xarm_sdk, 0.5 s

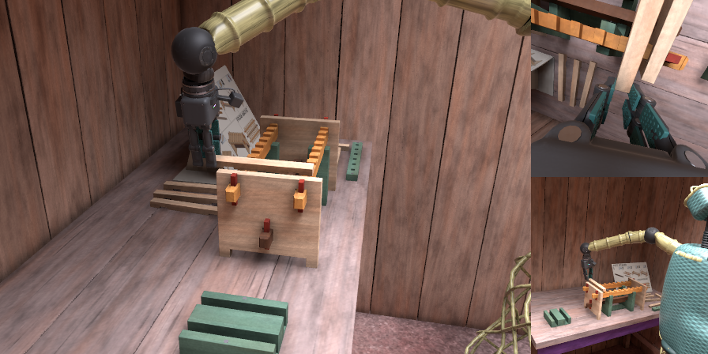R 895 73 226, -1 -19 -98, 6 98 -19, 23. Base. Camera 610 1066 621, 14 -91 -40, -99 -16 0
arm.set_servo_cartesian([895.5, 73.1, 225.9, -169.0, 0.2, 176.5])
arm.set_gripper_position(174)
base.move(0.0, 0.0, 0.0)

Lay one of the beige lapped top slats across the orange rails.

arm.set_servo_cartesian([892.2, 73.5, 220.5, -168.9, 0.2, 176.4])
arm.set_gripper_position(0)
